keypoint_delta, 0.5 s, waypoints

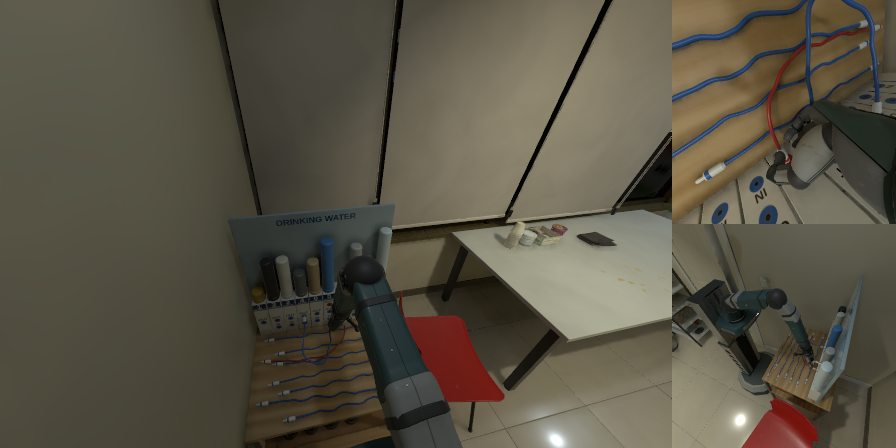R 37 925 617, 45 69 57, -76 63 -15, 12, tips 18 28 106, 17 66 107, 6 44 74. Camera 1775, 0 54 84, 100 0 0

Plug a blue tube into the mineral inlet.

R439447465495546431495525457t500499501i500499500m500500499
